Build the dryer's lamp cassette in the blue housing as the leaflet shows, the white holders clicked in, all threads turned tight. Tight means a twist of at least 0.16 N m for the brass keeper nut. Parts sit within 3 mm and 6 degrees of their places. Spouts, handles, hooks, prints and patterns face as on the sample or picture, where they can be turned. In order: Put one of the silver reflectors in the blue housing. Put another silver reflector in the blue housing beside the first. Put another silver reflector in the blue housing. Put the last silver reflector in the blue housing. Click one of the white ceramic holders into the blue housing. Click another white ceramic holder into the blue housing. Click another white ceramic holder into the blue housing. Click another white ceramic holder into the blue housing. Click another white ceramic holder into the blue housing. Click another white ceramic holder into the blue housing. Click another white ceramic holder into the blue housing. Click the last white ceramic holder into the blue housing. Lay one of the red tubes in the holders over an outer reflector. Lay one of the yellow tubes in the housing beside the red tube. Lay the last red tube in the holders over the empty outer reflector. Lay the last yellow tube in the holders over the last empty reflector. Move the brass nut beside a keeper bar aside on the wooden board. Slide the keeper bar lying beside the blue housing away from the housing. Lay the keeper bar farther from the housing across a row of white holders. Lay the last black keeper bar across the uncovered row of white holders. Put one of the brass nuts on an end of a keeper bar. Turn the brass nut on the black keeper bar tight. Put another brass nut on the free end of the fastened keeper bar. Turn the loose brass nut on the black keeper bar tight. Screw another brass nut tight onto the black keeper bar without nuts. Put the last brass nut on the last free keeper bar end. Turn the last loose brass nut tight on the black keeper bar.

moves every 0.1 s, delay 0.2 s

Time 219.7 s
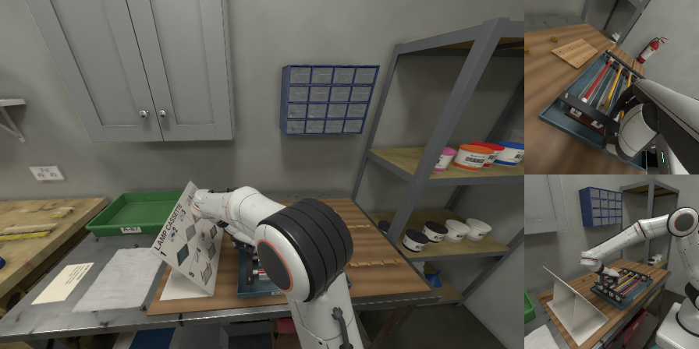C528 R491651375501600502600499505008t524545655i526584657m509564589r486561579l469560572e515546291 E495528

Rt500495499i499508499m500497511r500498505l501497508
Ri499505499m500498510r500498509l501499504
Rm500500507l500500502
R501498500t500501500m500501505r500499507l500500502
R501493500r500500503
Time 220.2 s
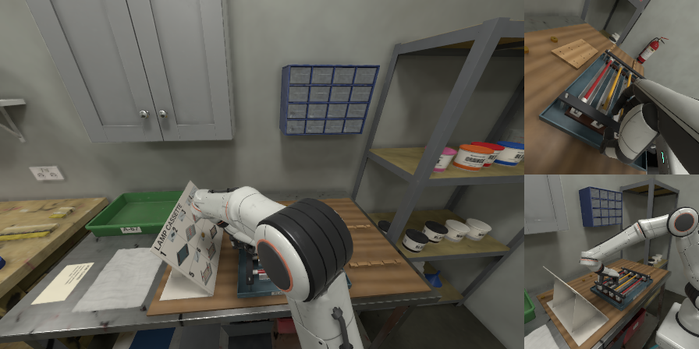C528 R491651375501600502600499505018t524538654i524594656m509561602r486557589l469557579e515546291 E495528

R501488499r500500503l500500502
R501485499l501500502
R501486499l501500502
R501491499l501500502
Rl500499502
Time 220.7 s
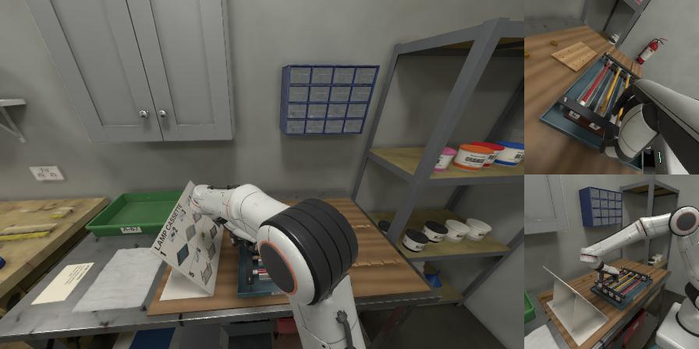C528 R491646375500600502600499505018t524539655i524595656m509562605r486557594l469557582e516546290 E495528

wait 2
Rl501500501
Rt500496505i500504506m499500506l501500501
Rt500482517i497522519m498503528
Rt501464522i504540521m497532559
Rt501455515i507541513m498577564
Rt498463504i506527502m501574542
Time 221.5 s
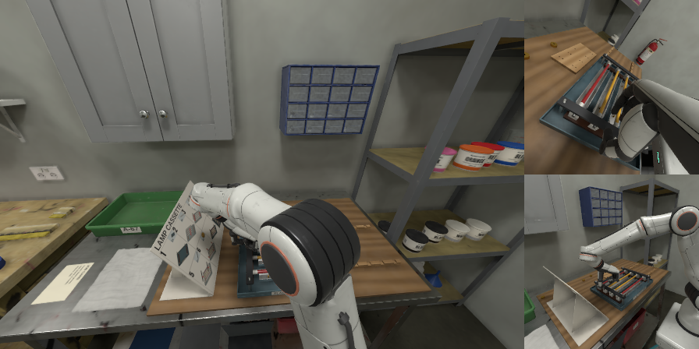C528 R491645375501600502600499505027t524533661i523602665m508561614r486557594l470556585e516545289 E495528

Rt497480498i507513498m503553513
Rt497493498i505506499m503523500
hold
hold
Rm500501500
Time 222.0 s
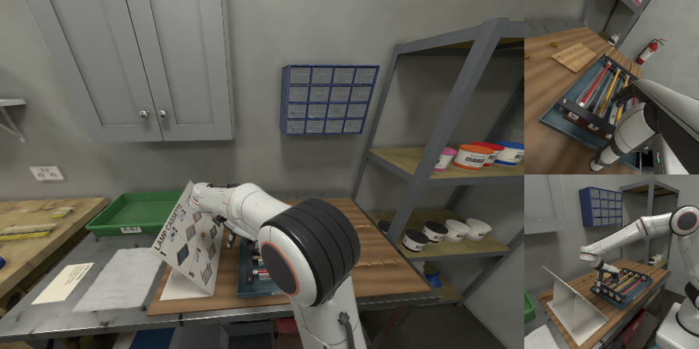C528 R491645375501600502600499505136t522485675i534648677m509647678r486557594l470556585e516545289 E495528

hold
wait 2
R502489504501495500500t500510502i500493501m500495500
R503480509500490500500t500515502i500488501m500490500
R505480514500486500500t500516501i500487500m500488500
R506488518500483500500t499511500i500489500m500488500
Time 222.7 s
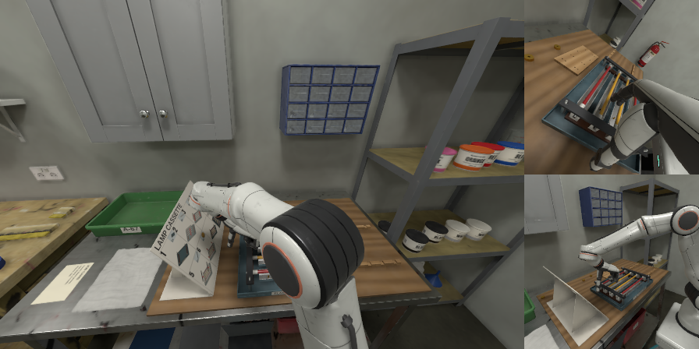C528 R491641377500600502599499513128t522493677i534641678m509644678r486557594l470556585e518545288 E495528

R505492520501482500500t499510500i500489500m500488500
R505495521501482500500t500512500i500488500m500488500
R506497521501481500500t500512500i500489500m500488500
R506499521501482500500t500510500i500489500m500488500
R505499521501482500500t500509500i500488500m500488500
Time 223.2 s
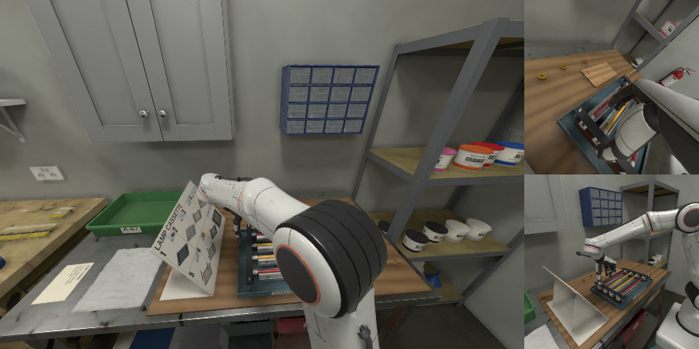C528 R493637387500600501591499542093t521510677i534624678m509627678r486557594l470556585e521543286 E495528

R505500521501481500500t500509500i500488500m500488500
R506501520501481500500t500509500i500488500m500488500
R506502520501482501500t500509500i500488500m500488500
R506502521502482501500t500509500i500494500m500489500
R505502521502482500500t500509500i500495500m500495500
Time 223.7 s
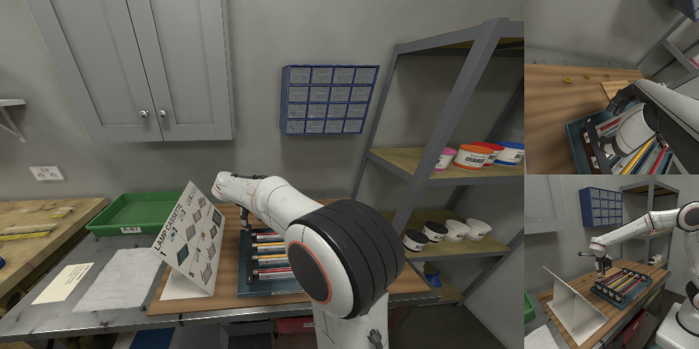C528 R496638399500600500570500571060t521525677i534605678m509608678r486557594l470556585e524542285 E495528

R505502520501482500500t500503500m500496500
R505503521501481501500t500499500i500499500m500499500
R506503520502482501500t500505499i499496499m500496499r500500499l500500499
R506503521502481500500t500503500i500499500m500499500r500499500l500499500
R505503521501481501500t500506499i500497499m500498499r500500499l500500499
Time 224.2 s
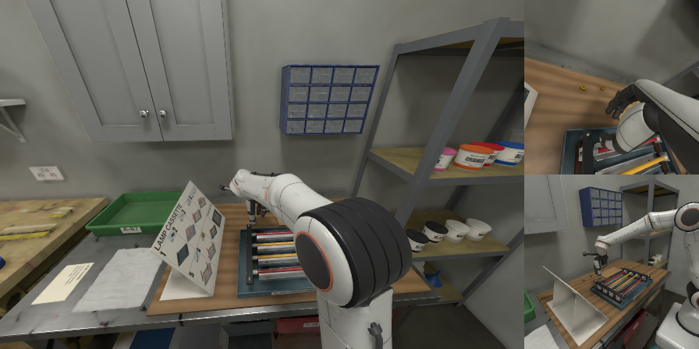C528 R498640411500600500541500591046t521532677i534599678m509599678r486557594l470556585e527542287 E495528

R505503521501482501500t500499500i500501500m500501500r500500501l500500501
R506503521502482501500t500499500i500501500
R506503521502482501500
R506503521501482501500
R506503521501482500500
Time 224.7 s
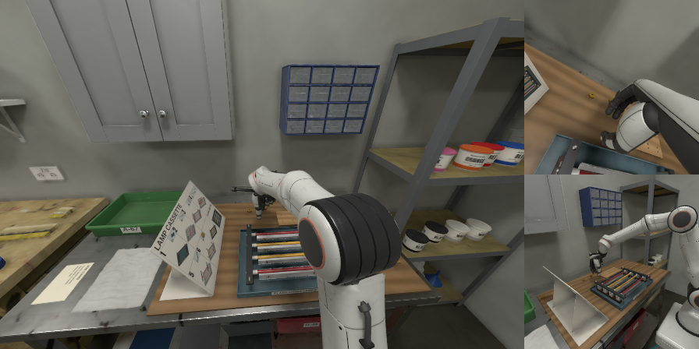C528 R501642423500600500506500600041t521535676i534597678m509598677r486557594l470556585e529544293 E495528

R506503521502482501500r500500499
R506503521501481501500
R506503521501481501500
R505504521501482501500
R505505521501482501500
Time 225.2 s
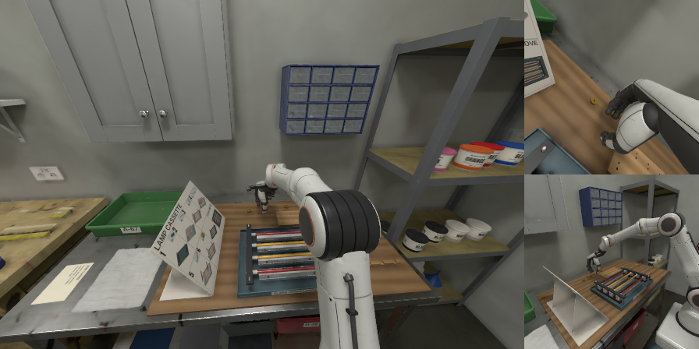C528 R504644434500600500470500595041t521535677i534598678m509598677r486557594l469556585e532549304 E495528

R505505521501482501500
R505506521500482501500
R504507520500482501500
R505510521501481501500
R505512520501482501500
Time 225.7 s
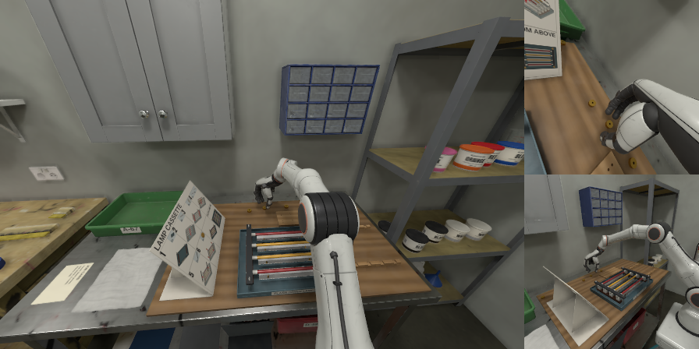C528 R506647446500600501439500579041t521535677i534598678m509598677r486557594l469556585e535560320 E495528

R504516516500485501500
R503517511500489501500
R502511505500494501500
hold
R500498499
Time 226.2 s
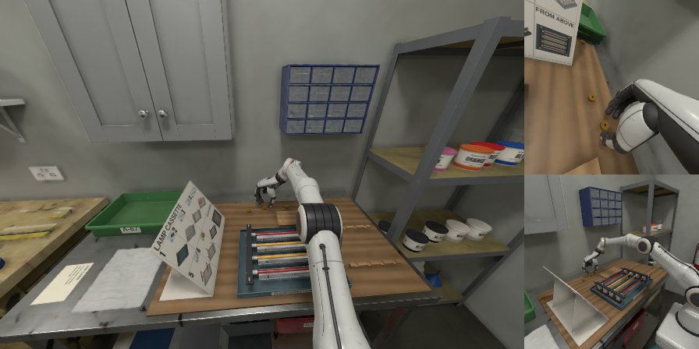C528 R508655455499600501419499559041t521535677i534598678m509598677r486557594l469556585e538579335 E495528

R500499499
hold
hold
R500499499
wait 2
R498505501t500505500i500496500m500496500
R497511502
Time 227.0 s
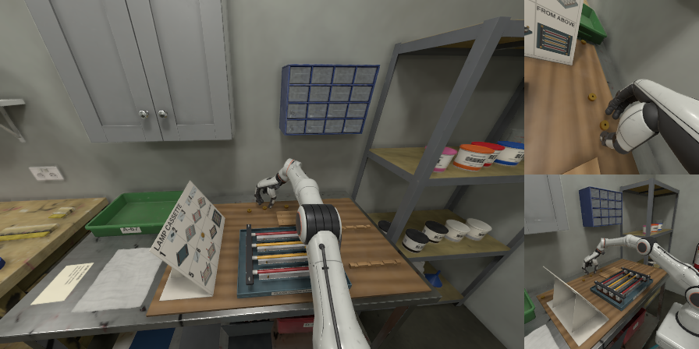C528 R508655455499600501419498558041t521535677i534598678m509598677r486557594l469556585e538581337 E495528

R498515501t500505500i500496500m500496500
R500513499t500504500i500496500m500496500
R500507499t500504500i500496500m500496500
Rt500504500i500496500m500496500
Rt500504500i500496500m500496500
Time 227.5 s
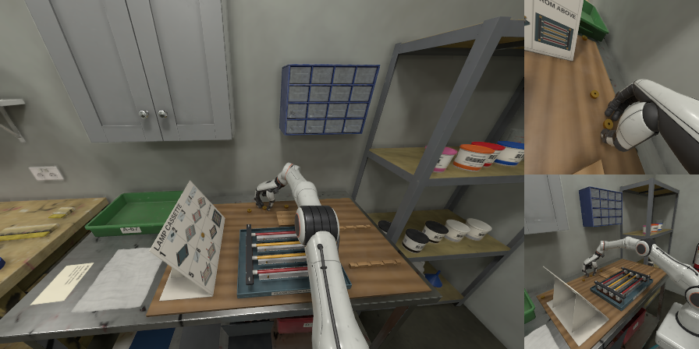C528 R507662456499600501419498558028t521542677i534591678m509592678r486557594l469556585e538583338 E495528

R501499499t500504500i500496500m500496500
Rt500504500i500496500m500496500
Rt500504500i500496500m500496500
Rt500501500i499500500m500501500
Rt500505498i499499499m500499499r500500499l501500498
Rt501510497i499497499m500497498r500500496l501500496
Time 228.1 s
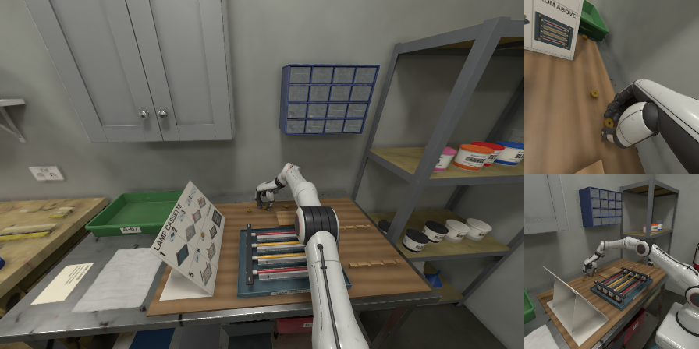C528 R507661456499600501419498558019t522546677i534586678m509586678r486557594l469556585e538583338 E495528

Rt501512496i500494498m500494498
Rr500500496l501501496
Ri499494498r500500496l501501496
R501497498r500500496
R505488495r500501496l500501497
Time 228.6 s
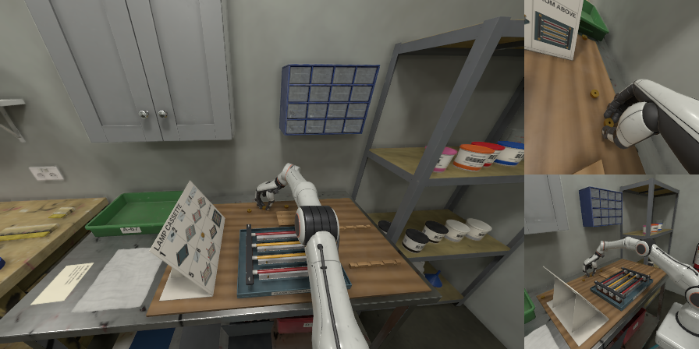C528 R507661456499600501419498558017t522548676i534586678m509587678r486557589l470556580e538583338 E495528

R511477491r500501496l500501497
R523473483500498500500
R534476474500497500500r499501496l500501497
R540482470500497500500
R541485468499496500500
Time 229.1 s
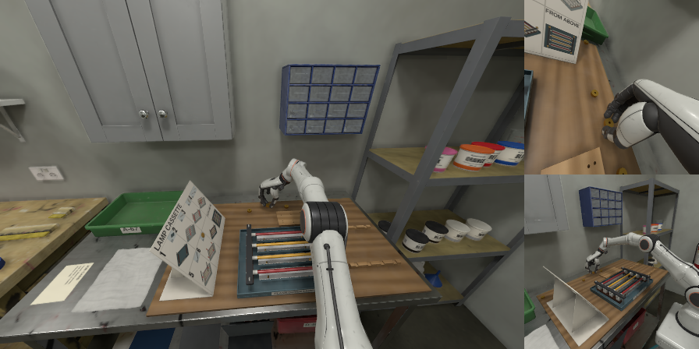C528 R514653451499600501418498557017t522548676i533586678m509587678r487558583l470558575e540577334 E495528

R543488468499496500500m499494498r500502498l500501498
R542489469499497500500
R543489468498497500500
R541489468498496500500m500495498r499502499
R542489468498496499500
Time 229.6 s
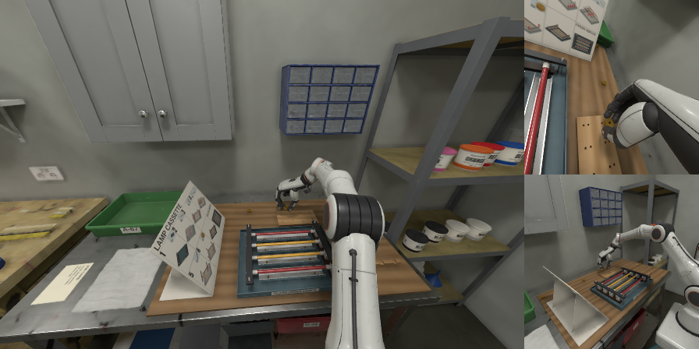C528 R536645434498600503415497552017t522548676i533586678m508586678r486560580l469559572e549563321 E495528

R542488468499496499500
R542489468499496500500
R542490469498496500500
R534497474
R524503481498498499500
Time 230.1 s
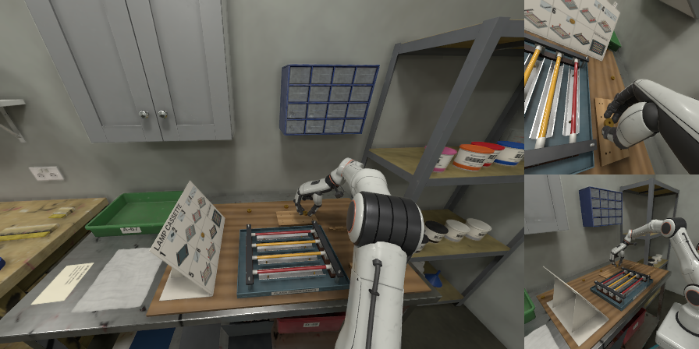C528 R559640417497600503411497546017t522548676i533586678m509586678r485561579l469559572e556556311 E495528

R513504489
hold
hold
hold
hold
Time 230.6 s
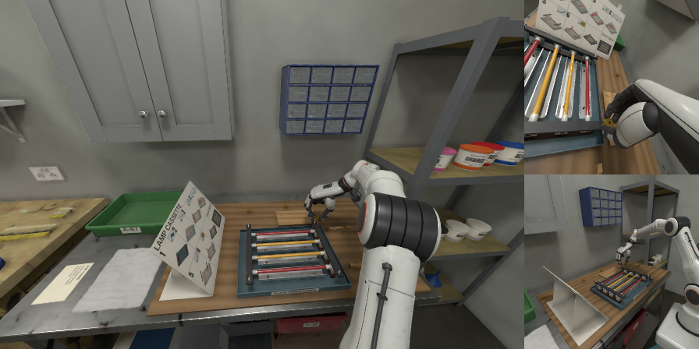C528 R568640411498600501410498544017t522548676i533586678m509586678r485561579l469559572e559555308 E495528

Rt500510498
R499502499
R497505499
R497508498499500500500
R498508499
R499509499
